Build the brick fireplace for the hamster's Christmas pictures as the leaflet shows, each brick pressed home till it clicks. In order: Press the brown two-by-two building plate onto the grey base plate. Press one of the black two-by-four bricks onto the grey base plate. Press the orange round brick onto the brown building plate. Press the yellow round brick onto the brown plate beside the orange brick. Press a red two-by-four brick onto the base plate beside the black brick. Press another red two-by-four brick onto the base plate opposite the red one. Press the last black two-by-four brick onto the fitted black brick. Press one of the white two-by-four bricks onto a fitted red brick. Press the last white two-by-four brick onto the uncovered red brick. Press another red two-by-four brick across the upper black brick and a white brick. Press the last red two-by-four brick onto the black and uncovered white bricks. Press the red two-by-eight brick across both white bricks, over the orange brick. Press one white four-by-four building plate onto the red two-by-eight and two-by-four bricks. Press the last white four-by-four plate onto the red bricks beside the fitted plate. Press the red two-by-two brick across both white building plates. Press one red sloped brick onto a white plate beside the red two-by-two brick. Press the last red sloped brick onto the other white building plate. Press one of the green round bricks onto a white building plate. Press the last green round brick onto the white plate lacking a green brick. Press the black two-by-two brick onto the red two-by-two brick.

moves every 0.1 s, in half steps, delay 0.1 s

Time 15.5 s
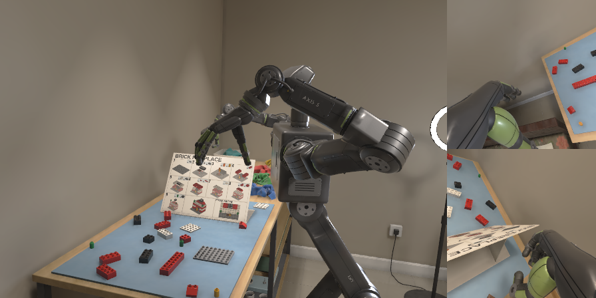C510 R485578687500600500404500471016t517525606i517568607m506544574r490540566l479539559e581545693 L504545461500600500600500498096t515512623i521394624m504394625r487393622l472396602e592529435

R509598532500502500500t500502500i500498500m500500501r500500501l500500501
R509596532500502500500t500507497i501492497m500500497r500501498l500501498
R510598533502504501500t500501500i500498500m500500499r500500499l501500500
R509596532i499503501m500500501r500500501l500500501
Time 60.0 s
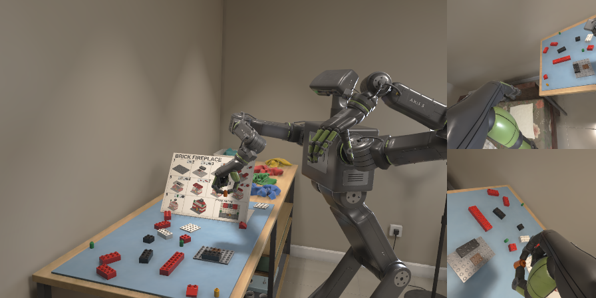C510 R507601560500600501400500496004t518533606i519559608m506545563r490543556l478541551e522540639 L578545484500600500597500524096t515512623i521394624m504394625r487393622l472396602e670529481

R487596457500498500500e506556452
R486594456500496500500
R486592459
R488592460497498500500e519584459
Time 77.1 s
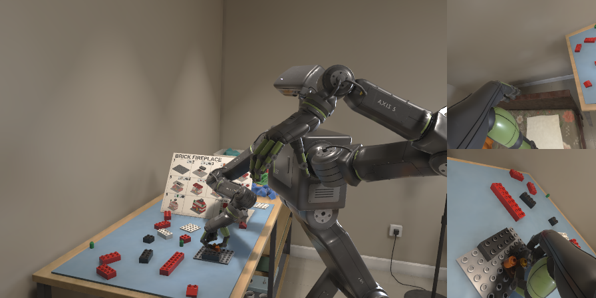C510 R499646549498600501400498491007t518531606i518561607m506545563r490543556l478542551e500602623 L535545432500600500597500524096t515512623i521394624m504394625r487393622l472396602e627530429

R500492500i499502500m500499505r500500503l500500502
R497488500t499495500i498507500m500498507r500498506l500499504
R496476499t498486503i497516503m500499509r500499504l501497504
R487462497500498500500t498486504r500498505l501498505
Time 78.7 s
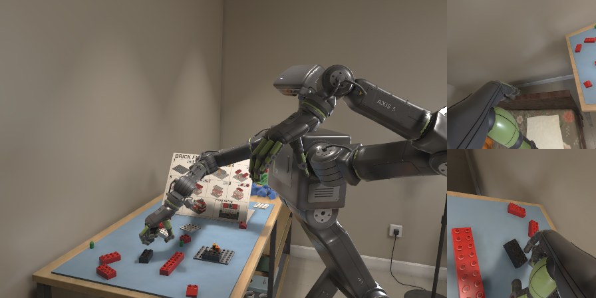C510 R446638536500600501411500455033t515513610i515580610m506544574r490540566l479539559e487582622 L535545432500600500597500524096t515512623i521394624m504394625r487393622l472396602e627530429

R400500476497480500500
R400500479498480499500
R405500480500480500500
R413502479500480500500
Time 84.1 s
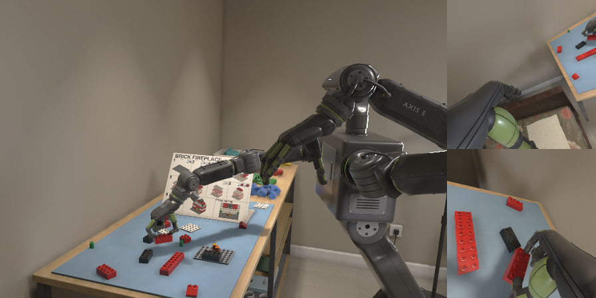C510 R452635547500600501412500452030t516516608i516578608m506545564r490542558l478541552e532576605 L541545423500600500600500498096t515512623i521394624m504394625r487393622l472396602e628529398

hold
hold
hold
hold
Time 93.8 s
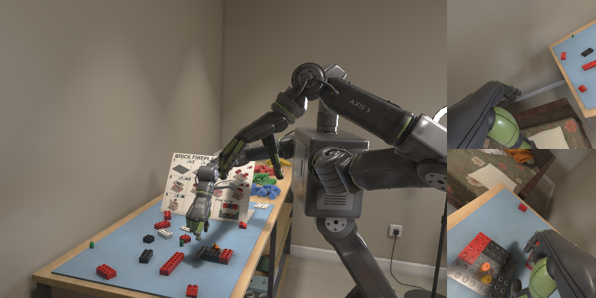C510 R488631540501600508475508404034t515513609i515580610m507544574r490541566l479539559e521575630 L519545430500600500600500498096t515512623i521394624m504394625r487393622l472396602e607530404

hold
hold
hold
R492486507
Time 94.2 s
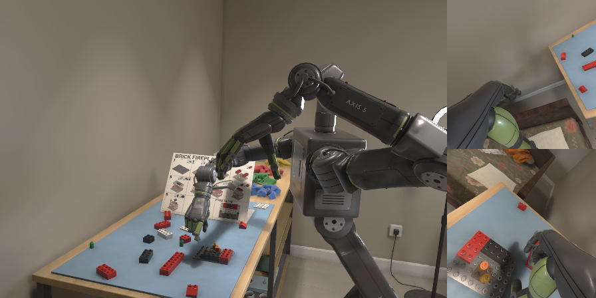C510 R488631540502600508475508404034t515513609i515580610m507544574r490541566l479539559e520575630 L519545430500600500600500498096t515512623i521394624m504394625r487393622l472396602e606530404

R479474514500502500500
R456480532497508500500
R432490546497514500500
R421498558497516500500
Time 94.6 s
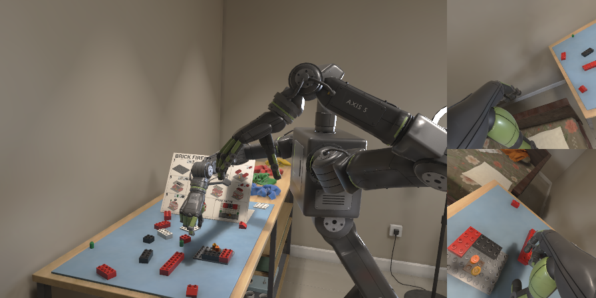C510 R483628543502600507472508404034t515513609i515580610m507544574r490541566l479539559e521573631 L518545430500600500600500498096t515512623i521394624m504394625r487393622l472396602e606530404

R419498559496516502500
R420502565496516502500
R425504569497516500500
R432508576499516502500
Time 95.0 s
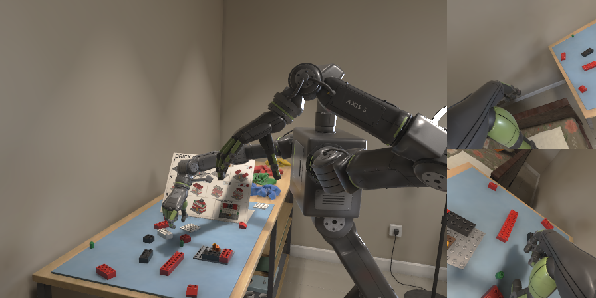C510 R465628556502600505461505408034t515513609i515580610m507544574r490541566l479539559e522573632 L518545430500600500600500498096t515512623i521394624m504394625r487393622l472396602e606530404

R441510581498516503500e506498509
R449514587498516503500e509498512
R455516592498516503500
R464520596496516502500
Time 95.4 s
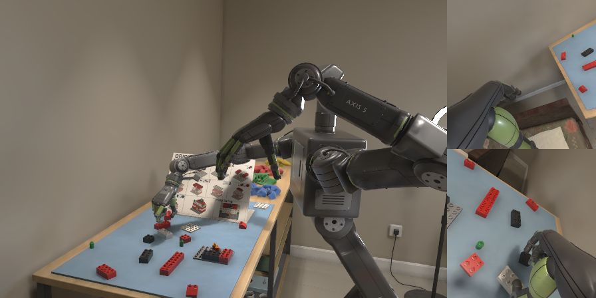C510 R449631576502600503449503414034t515513609i515580610m507544574r490541566l479539559e523573634 L518545430500600500600500498096t515512623i521394624m504394625r487393622l472396602e606530404

R473522598497516500500
R477520593499514502500
R478520584499514504500
R485522562499512502500
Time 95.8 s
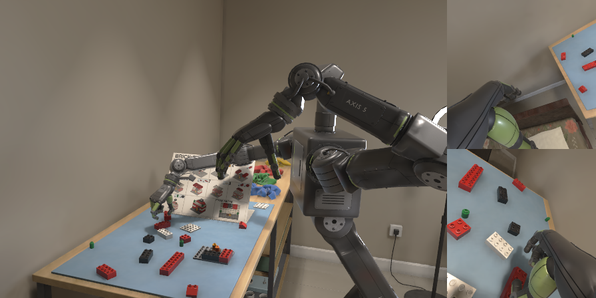C510 R443636594501600501440501420034t515513609i515580610m507544574r490541566l479539559e526575636 L518545431500600500600500498096t515512623i521394624m504394625r487393622l472396602e607530404

R492520537499508502500
R499512514
hold
R502496501
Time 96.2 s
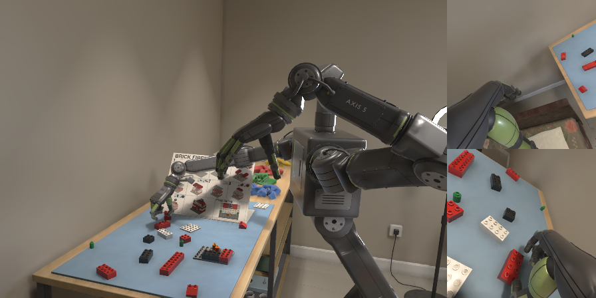C510 R441640603500600499436500424034t515513609i515580610m507544574r490541566l479539559e527578636 L518545431500600500600500498096t515512623i521394624m504394625r487393622l472396602e607530404

hold
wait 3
R501496498
hold
hold
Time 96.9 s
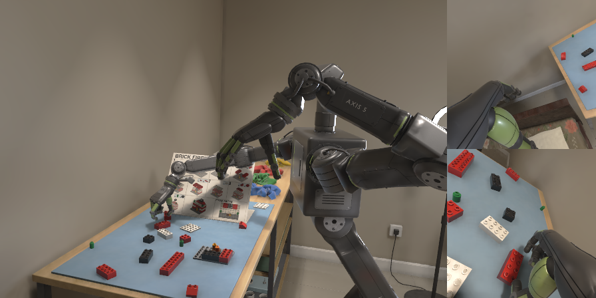C510 R441640603500600500435500424034t515513609i515580610m507544574r490541566l479539559e527578636 L518545431500600500600500498096t515512623i521394624m504394625r487393622l472396602e607530404

hold
R504512498500498500500
R504524495
R502526497 L502498501
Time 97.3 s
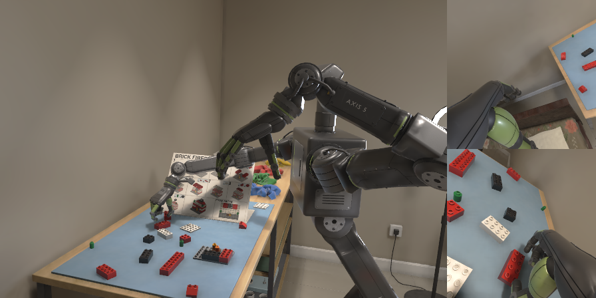C510 R441642602500600500436500423034t515513609i515580610m507544574r490541566l479539559e527578636 L518545431500600500600500498096t515512623i521394624m504394625r487393622l472396602e607530404

R501522498
hold
R502502501
Rt501505497i501495498
Rt501506497
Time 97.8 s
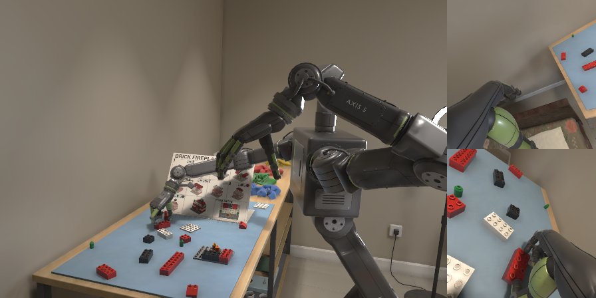C510 R441645602500600500436500423034t515513609i515580610m507544574r490541566l479539559e526580634 L518545431500600500600500498096t515512623i521394624m504394625r487393622l472396602e606530404

Rt501505498
Rt500501500i499500500
Rt500503500i500497500m500500498r500500498l500500499
R502498501501500498500m500500497r500500497l501500497
Rm500500497
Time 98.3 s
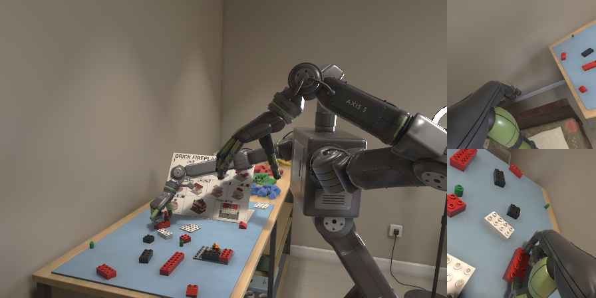C510 R441646602500600500436500423030t516516608i516578608m507544574r490541566l479539559e526580634 L518545431500600500600500498096t515512623i521394624m504394625r487393622l472396602e606530404

Ri501496499m500500497r500500497
Rm500500497r499500497l500500498
hold
Ri500497499m500500497r500500497l500500498
R503496500
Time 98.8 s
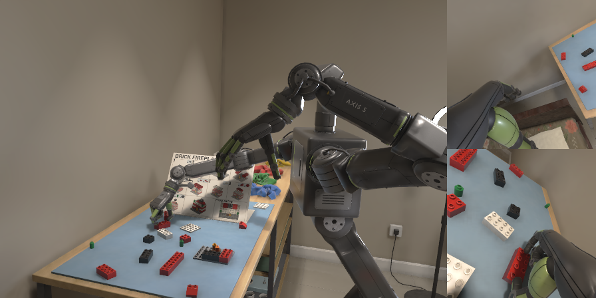C510 R441646602501600500436501423030t516516608i516578608m507544568r490540561l479539555e526580634 L518545431500600500600500498096t515512623i521394624m504394625r487393622l472396602e606530404

R503480500m500500497r500501498l500501498e501486508
R502460501e499474514
R500434503
R503414500m500501499r500501499l500501499
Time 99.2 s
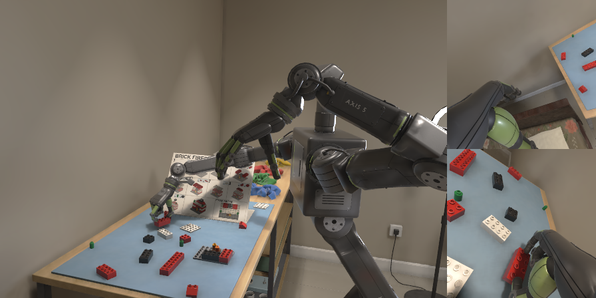C510 R441640602501600500436501423030t516516608i516578608m507544565r490541558l478540553e526577635 L518545431500600500600500498096t515512623i521394624m504394625r487393622l472396602e606530404

R502404501
R502408501
R502430501
R503456500
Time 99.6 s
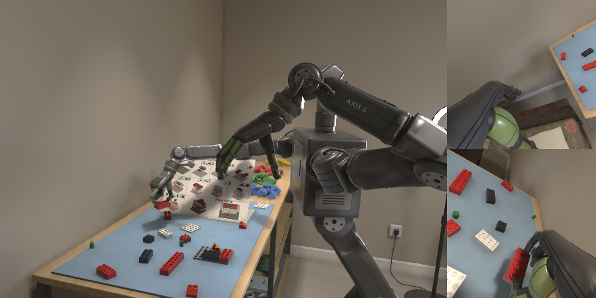C510 R441621602500600500436500423030t516516608i516578608m507545564r490542558l478541552e527570639 L518545431500600500600500498096t515512623i521394624m504394625r487393622l472396602e606530404

R502480501
hold
hold
hold
B496501500
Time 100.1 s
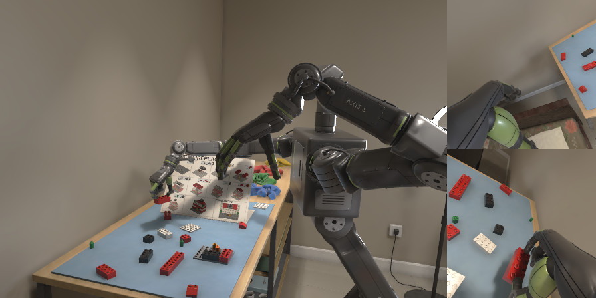C510 R441617602501600500436501423030t516516608i516578608m507545564r490542558l478541552e527567640 L518545431500600500600500498096t515512623i521394624m504394625r487393622l472396602e606530404

B485504500
B473508500
B469509500
R514490495500500503500 B477507500
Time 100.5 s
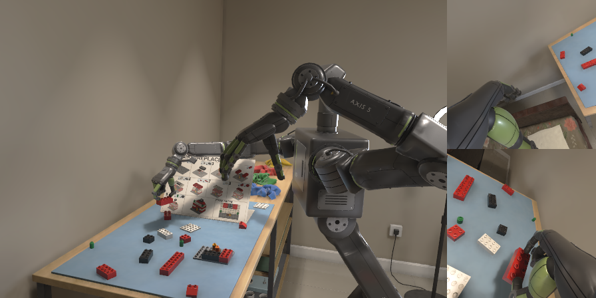C510 R446618601501600500436501423030t516516608i516578608m507545564r490542558l478541552e533567639 L522545430501600500600499498096t515512623i521394624m504394625r487393622l472396602e613530403

hold
hold
hold
hold
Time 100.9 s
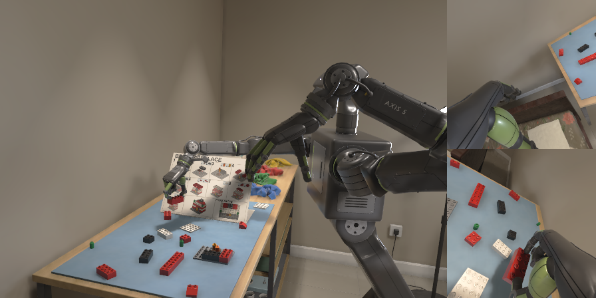C510 R455616597499600500436500423030t516516608i516578608m507545564r490542558l478541552e539568636 L532545426499600500600501498096t515512623i521394624m504394625r487393622l472396602e618530400

hold
hold
hold
hold
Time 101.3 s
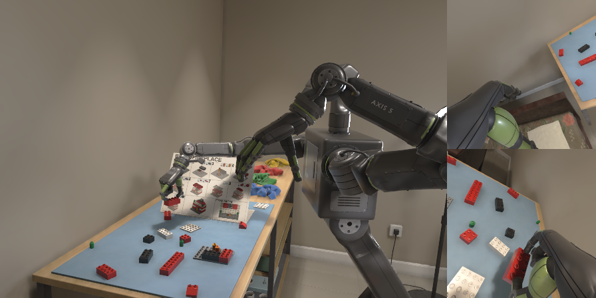C510 R453617598500600500436500423030t516516608i516578608m507545564r490542558l478541552e539567637 L530545427500600500600500498096t515512623i521394624m504394625r487393622l472396602e618530401

hold
hold
R501490488500498500500
R506480472500496500500
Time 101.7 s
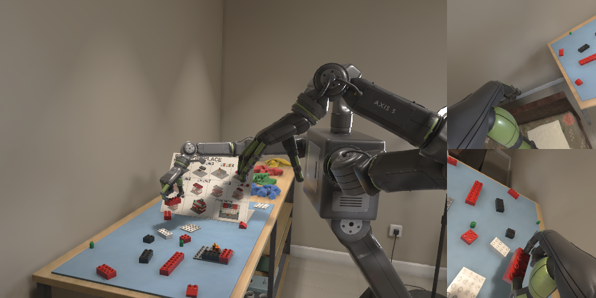C510 R453617598500600500436500423030t516516608i516578608m507545564r490542558l478541552e538567636 L530545427500600500600500498096t515512623i521394624m504394625r487393622l472396602e618530400

R511482440500490500500
R513494414500486500500
R515502401500484500500
R522508399500482500500e478504473
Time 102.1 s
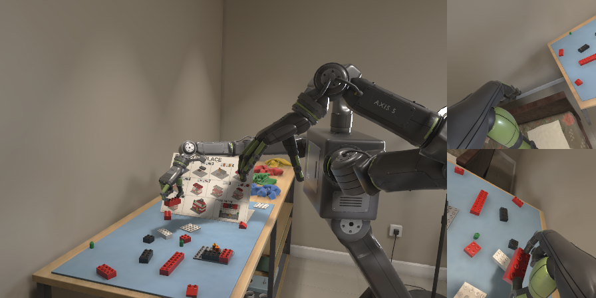C510 R454615586500600500442500419030t516516608i516578608m507545564r490542558l478541552e536567634 L530545427500600500600500498096t515512623i521394624m504394625r487393622l472396602e618530400

R531514400500482500500
R539518406499482502500
R553526414499482502500
R561534423500482500500t499504499
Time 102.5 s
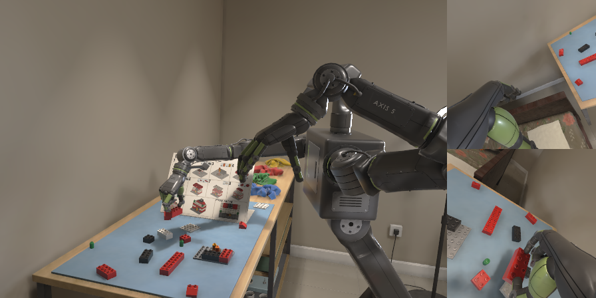C510 R460618564500600500453500412030t516516608i516578608m507545564r490542558l478541552e532569628 L530545427500600500600500498096t515512623i521394624m504394625r487393622l472396602e618530400

R568540434498482499500
R572546442498482499500e506518499
R572546449500484500500e506518499
R568542454500484500500
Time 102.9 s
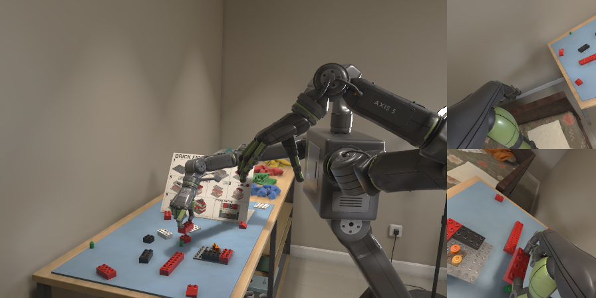C510 R474627549500600500466500406030t515516608i516578608m507545564r490542558l478541552e532574627 L530545427500600500600500498096t515512623i521394624m504394625r487393622l472396602e618530400

R549538469498488499500
R528532483498492499500
R512518494
hold
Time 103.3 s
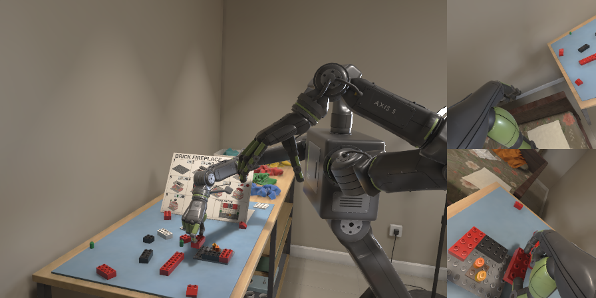C510 R484635542501600500474500404030t515516608i516578608m507545564r490542558l478541552e533579625 L530545427500600500600500498096t515512623i521394624m504394625r487393622l472396602e618530400

R500498503499500502500
hold
hold
hold
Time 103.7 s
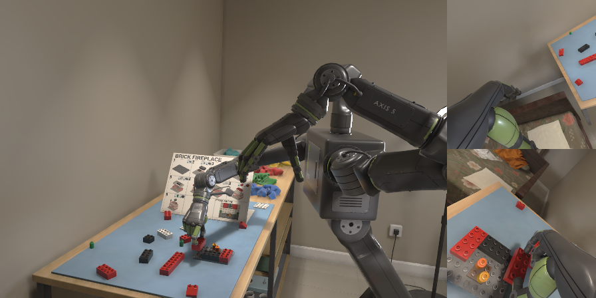C510 R485637541500600500475500403030t515516608i516578608m507545564r490542558l478541552e533579625 L530545427500600500600500498096t515512623i521394624m504394625r487393622l472396602e618530400

hold
hold
R502498504
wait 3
R506504502
R509510502502502501500
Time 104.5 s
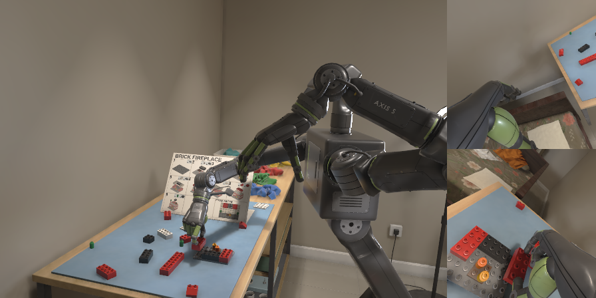C510 R485637541500600500475500403030t515516608i516578608m507545564r490542558l478541552e533579625 L530545427500600500600500498096t515512623i521394624m504394625r487393622l472396602e618530400

R509516502
R506520502
R504520501
R504516501
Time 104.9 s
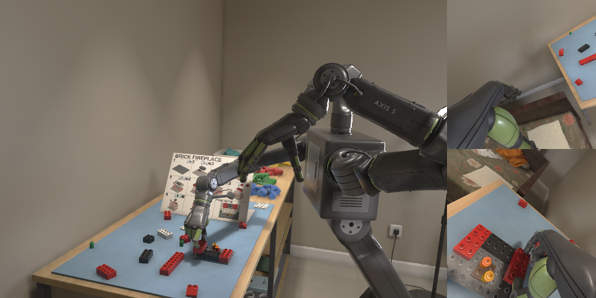C510 R486639541500600500474500403030t515516608i516578608m507545564r490542558l478541552e534581625 L530545427500600500600500498096t515512623i521394624m504394625r487393622l472396602e618530400

R504510501
R502508501
R502504501t501503499i500497500
hold
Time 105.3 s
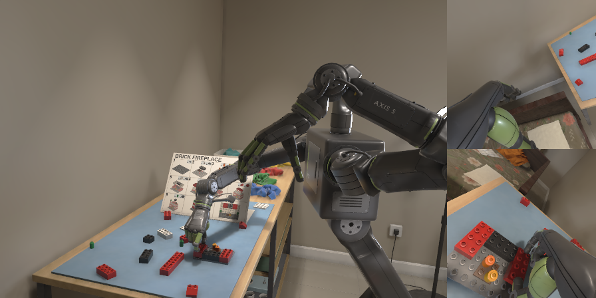C510 R487643541500600500474500404030t515516608i516578608m507545564r490542558l478541552e534582625 L530545427500600500600500498096t515512623i521394624m504394625r487393622l472396602e618530400

hold
R504510505
R505520506
R508528509
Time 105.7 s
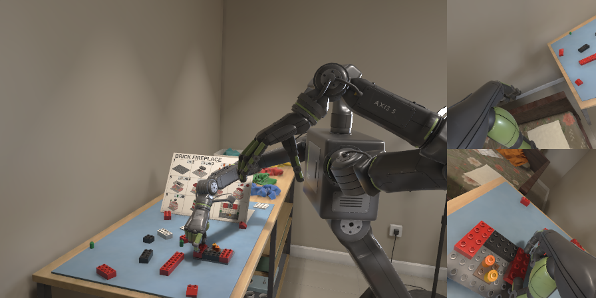C510 R487643541500600500474500403030t515516607i516578608m507545564r490542558l478541552e534583625 L530545427500600500600500498096t515512623i521394624m504394625r487393622l472396602e618530400

R507536510504500498500
R509542512505500496500
R510544510506500495500
R510544510512500494500
